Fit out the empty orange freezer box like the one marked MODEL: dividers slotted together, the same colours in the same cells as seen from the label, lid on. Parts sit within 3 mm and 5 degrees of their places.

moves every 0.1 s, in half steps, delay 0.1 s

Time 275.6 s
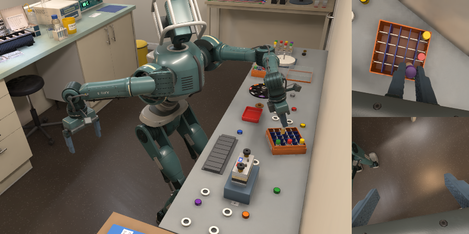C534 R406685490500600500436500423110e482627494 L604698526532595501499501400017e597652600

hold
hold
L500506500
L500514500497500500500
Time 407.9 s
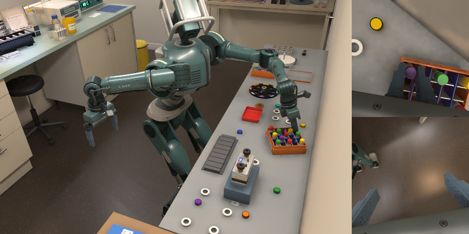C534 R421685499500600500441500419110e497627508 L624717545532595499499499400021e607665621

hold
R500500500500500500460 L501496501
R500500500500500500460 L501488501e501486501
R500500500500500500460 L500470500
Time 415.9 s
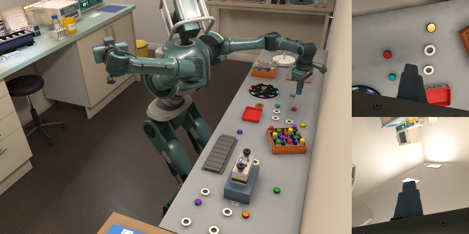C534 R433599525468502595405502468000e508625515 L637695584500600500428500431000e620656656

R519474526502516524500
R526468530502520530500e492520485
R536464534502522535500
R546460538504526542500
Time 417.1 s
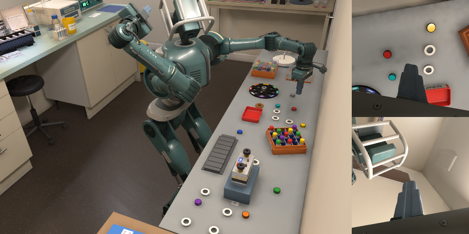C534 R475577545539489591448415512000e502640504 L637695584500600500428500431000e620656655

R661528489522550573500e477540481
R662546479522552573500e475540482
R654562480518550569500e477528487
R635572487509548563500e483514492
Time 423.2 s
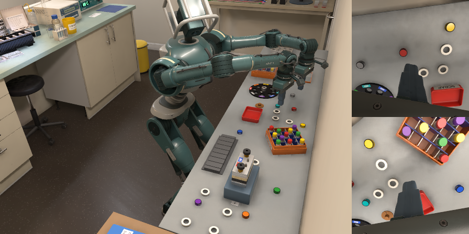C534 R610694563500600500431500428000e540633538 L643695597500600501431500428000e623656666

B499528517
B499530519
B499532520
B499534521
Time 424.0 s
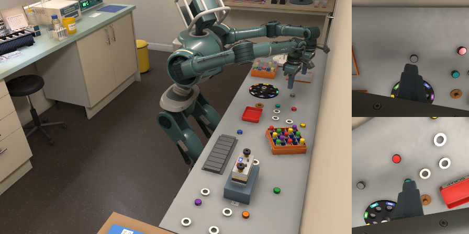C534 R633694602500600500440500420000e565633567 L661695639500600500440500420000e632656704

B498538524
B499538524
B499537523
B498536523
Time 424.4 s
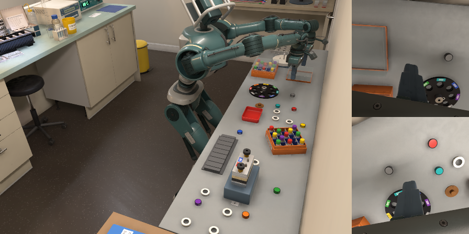C534 R643694626500600500446500416000e578633586 L669695665500600500446500416000e635656727

B498536522
B499534521
B499532520
B499530518
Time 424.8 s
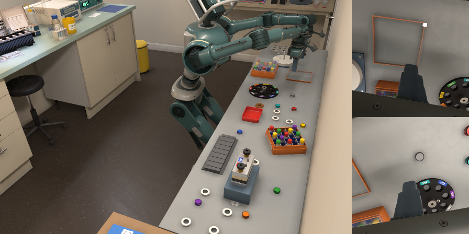C534 R652694648500600499452500412000e589633604 L674695689500600500452500412000e637656750

B499527517
B499524515
B499522514
B500519512
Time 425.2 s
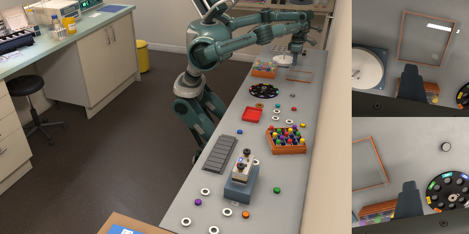C534 R657694665500600500456500410000e597633619 L677695708500600500456500410000e637656767

B500515510
B500512507
B499508505
B500505503
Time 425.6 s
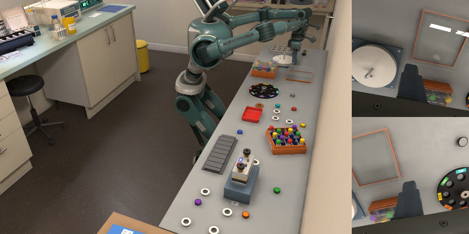C534 R659694675500600500459500409000e601633628 L679695718500600500459500409000e637656777

hold
hold
hold
hold
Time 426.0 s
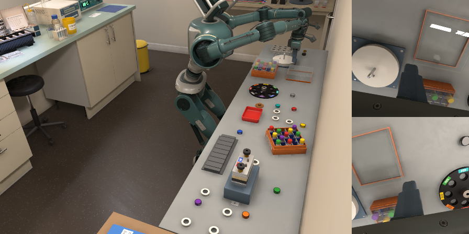C534 R660694676500600500459500409000e602633630 L679695719500600500459500409000e637656779

hold
R503506500 L503506500
R507514498 L506514500
R514526500 L511530497
R520538499 L515542495
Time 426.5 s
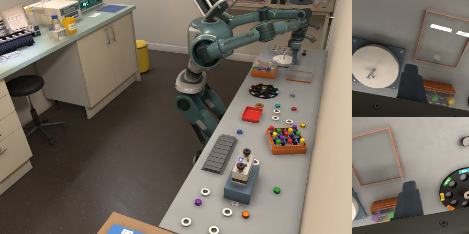C534 R660696676500600500459500409000e602634630 L680696719500600500459500409000e637657778

R520548499 L517550497
R518550498 L516552498
R514546500500498500500 L510548498
R508538500 L507538498
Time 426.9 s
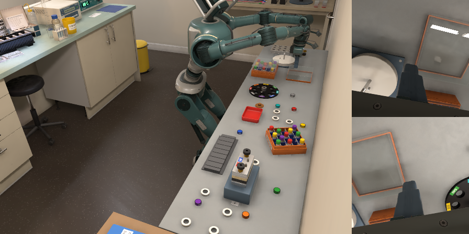C534 R664705676500600500459499409000e605641632 L683706718500600501459500409000e637662777

R503526500 L503526500
R500514500 L500516500
Re500496503
R500502500
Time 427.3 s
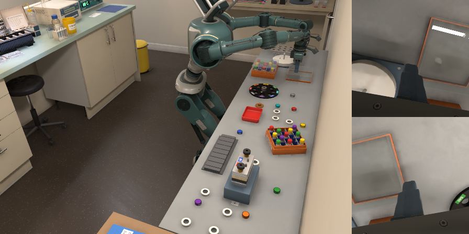C534 R666712676500600499460499408000e607644633 L684713718500600500459500409000e637665776

hold
L500500500
hold
R500504500 L500506500
R500512500 L500512500
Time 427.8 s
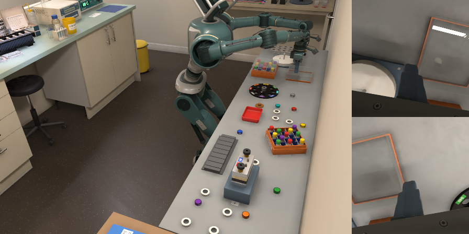C534 R666712676500600499460499409000e606644633 L684713718500600501459500409000e637665777

R501524501 L500522497500498500500
R501532501501500499500 L498532496
R503536503 L498538496
R503538503 L498536496e500510497
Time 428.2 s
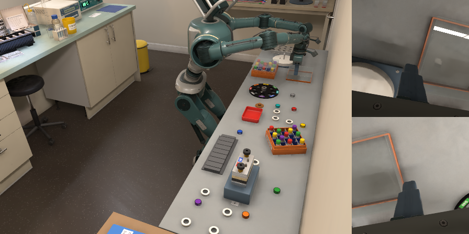C534 R666716676500600500460500409000e607646633 L684718718500600500460500409000e637667776

R503530506 L498528493
R503520508 L495520490
R505510510 L495512490
R505502510 L495502490
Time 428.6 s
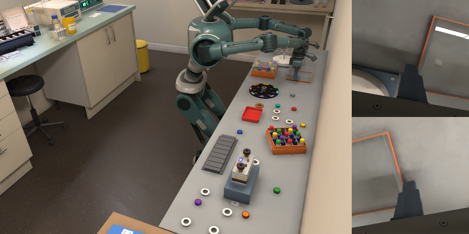C534 R666723677500600500460500409000e608650634 L683724716500600501460500408000e637670776

R503500508 L496500493
R502500510 L495500490
R503500511 L494500489
hold
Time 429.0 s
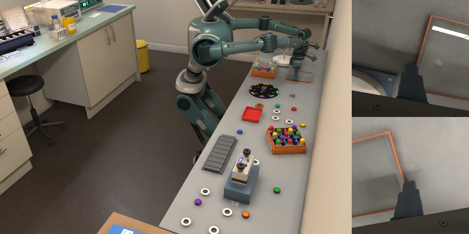C534 R667723678500600499459499409000e609651636 L683724716500600501460501408000e637670775

R503500511503500500500
hold
hold
R502496513 L494496486
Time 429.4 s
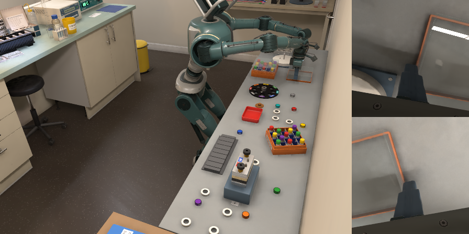C534 R667723678500600499459499409000e609651636 L683724716500600501460502408000e637670775

R503490514 L494488486
R503476514 L492476485
R502462516 L492464482
R502448516 L492450482
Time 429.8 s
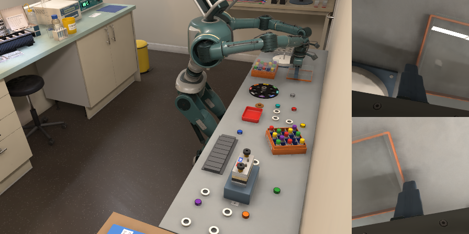C534 R667720678499600498459498409000e609650636 L683721716500600502461502408000e637669775

R503440514e495470509 L492440482
R502438507503496497500e490466502 L488438475494500500500e503470491
R498442496501494499500e487468490 L482442467494498500500
R495454476504490498500e486472471 L473454450496494502500
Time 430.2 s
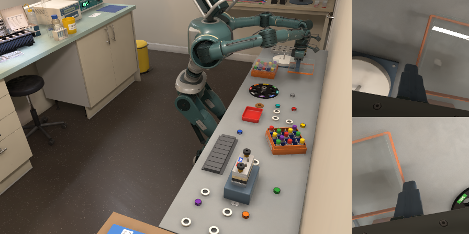C534 R667709677500600498460498408000e607644636 L682710714501600501462502408000e638664774

R492466459504486498500 L465468435496490502500
R490480444503482500500 L456480418497484500500
R487490432503478500500 L449488408497480500500
R485496425504476498500 L447496401496480502500
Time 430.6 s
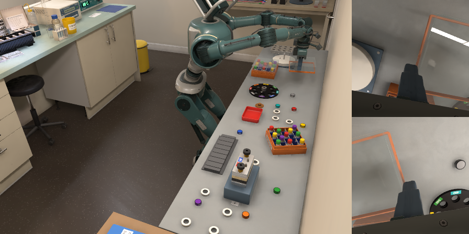C534 R665703663500600497470498405000e603639626 L676704703501600502473502404000e639660768

R485496425504474498500e471496437 L447498398494480500500
R486496427504474501500e470496444 L447498398496480499500
R485496428504476501500e470500447 L447496398496480499500
R484498427503476500500e469502449 L447496395496478499500
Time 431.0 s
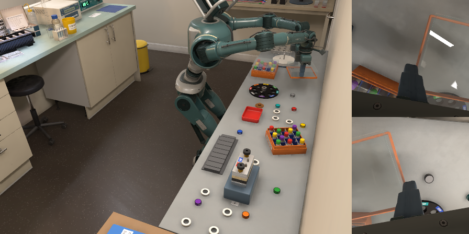C534 R661703644501600498488498401000e597639611 L666704684501600502489502401000e639660755

R484498430503474500500 L447496395496478499500
R484496433504476501500 L449496397496480499500
R485496437504476501500 L453496401494480500500e476488417
R487498449504480501500 L459498412494482500500e475490427
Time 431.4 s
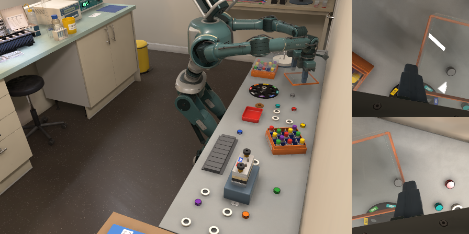C534 R658703625501600498505498400000e589640600 L656704665500600502506502400000e637660738

R490498464504484501500 L467496427496486499500
R492498482501488501500 L474496446496492499500
R494498497501492501500 L485496461494496497500
R496498510504494501500 L494496475494498497500
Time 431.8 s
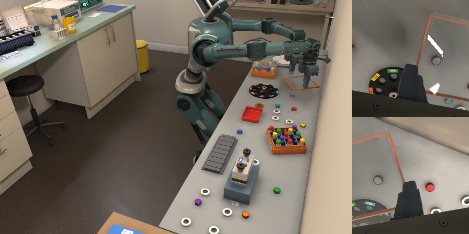C534 R656703614501600498515497401000e585641594 L650704654500600502516502401000e632659726

hold
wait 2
R498498520 B500499500
B500497499
B500493498
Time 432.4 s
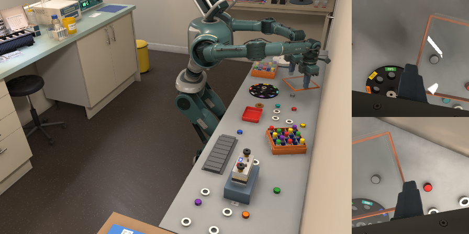C534 R656703613501600498516498401000e584642593 L649704653500600502517501402000e632659725

B500489497
B499486496
B499483495
B499479494
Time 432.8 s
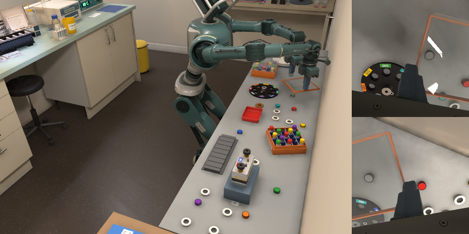C534 R654703608501600498515498401000e582642589 L648704648500600501516501401000e631659720

B499476494
B499473493
B499471492
B499469491
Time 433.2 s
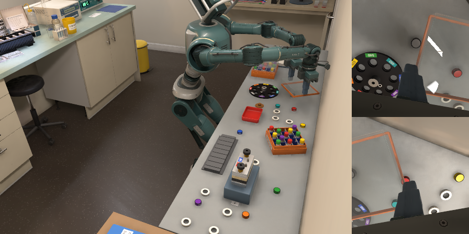C534 R649703596501600498513498401000e576642578 L643704636500600501514501401000e628659708

B499467491
B499465491
B499464490
B498463489
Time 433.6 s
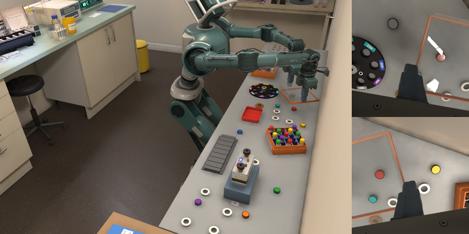C534 R642703579501600498510498401000e569642563 L637704619500600501512501401000e624659692

B498462489
B498462490
R501498520 B499462490
B499462490
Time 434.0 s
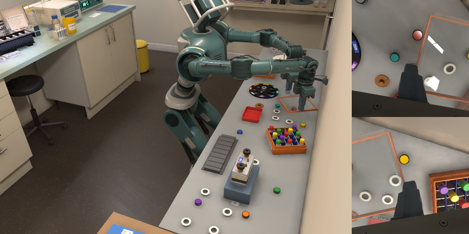C534 R632703559501600498507498400000e559642546 L629704600500600502509501400000e618659673

B499462490
B498463490
B498465490
B499467490
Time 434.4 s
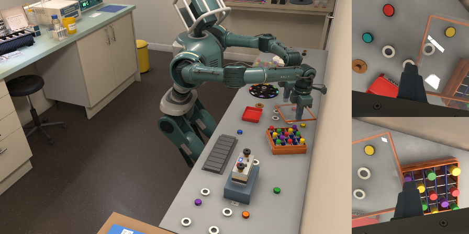C534 R623703540501600498504498400000e549642530 L621704581500600501505501400000e612659655

B499469491
B499471492
B499473493
B499476494
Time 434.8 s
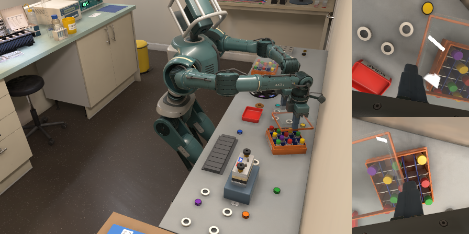C534 R614703525501600498501498400000e540642516 L614704566500600501503501400000e607659639

B499479494
B499482495
B500485496
B500489497
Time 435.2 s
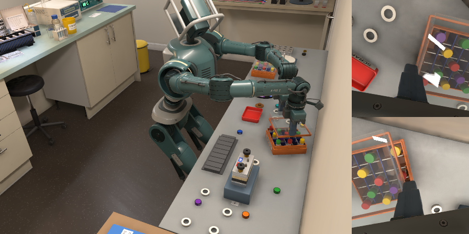C534 R608703514501600498499498400000e534642507 L608704555501600501501501400000e603659629

B500493498
B500496499
hold
hold
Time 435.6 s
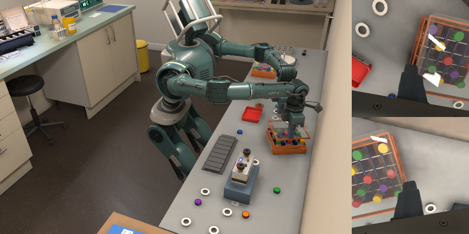C534 R606703510501600498499498400000e532642503 L606704551501600501500501400000e601659625

hold
hold
hold
R501504525504500501500 L495502490
R501510528 L496510496497504500500
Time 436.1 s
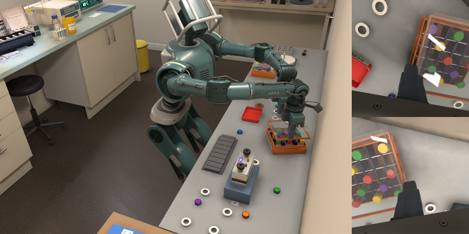C534 R606703510501600498499498400000e532642503 L606704551501600501500501400000e601659625

R501518528 L497518494
R499526527 L498522493
R499528524 L497524492
R501524523 L495524487
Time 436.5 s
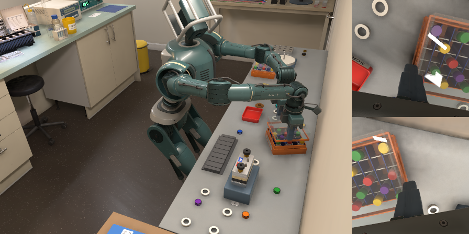C534 R606707512501600498498498400000e532643503 L606708553500600502499502400000e602661626

R502520521 L495518487
R502516521506500500500 L495512487
R502512521 L495510487
R501510520 L497510486
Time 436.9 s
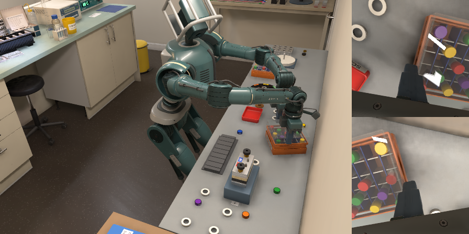C534 R606711512501600498497498400000e533646503 L606713553500600502499502400000e603663627

R501510520 L497510486
R502512521 L495510487
R502512521 L495510487
R502510521 L495508487
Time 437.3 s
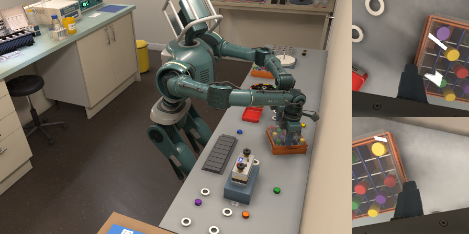C534 R605714512501600498497498400000e533647502 L606715553500600502499502400000e603665627

R501508520 L494506486
R502506518 L494504486
hold
hold
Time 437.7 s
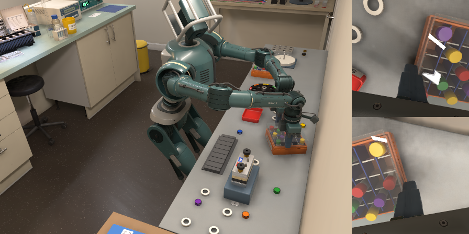C534 R605716512501600498497498400000e533648502 L606717553501600502499502400000e603666627

R503502517 L495502490496502502500
R502500513 L496502493
R502500504 L497500500
R500498494 L497496509
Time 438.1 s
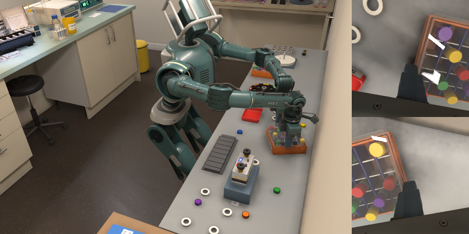C534 R605716512501600499498499400000e533648502 L606717553501600501499501400000e603666627

R499488483501500501500 L501484517
R498476476e494486500 L503472520
R499458477 L501456520
R498442479 L499442518e508466515
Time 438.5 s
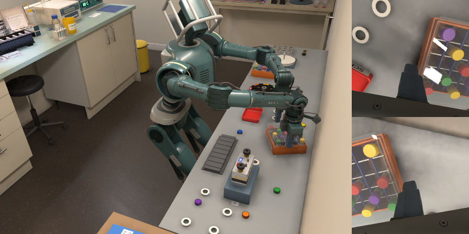C534 R605712508500600500498500400000e532647502 L606713556500600500498500400000e605665631

R494434480 L496432519e506460511
R491432478500500500540 L492432523501500501540e506464517
R488436475499500501540 L488436527501500501540
R485444472499500501540 L487444529500500500540
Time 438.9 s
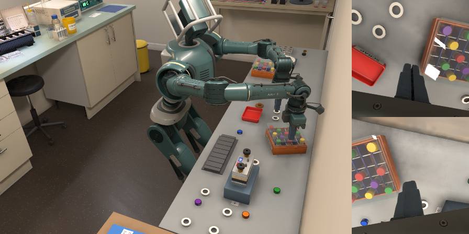C534 R604698504500600500498500400002e530642502 L605698561500600500498500400006e607657635

R485452472500500500540 L487452526500500500540e506466525
R487458476500500500535 L488460524e504460523
R490470482 L491472519e502472516
R494482489 L495484511e500486508
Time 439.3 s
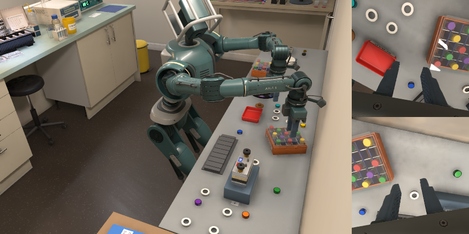C534 R600688498500600500498500400038e527638502 L602688567500600500498500400042e608650640

L497492503
hold
L500500500
hold
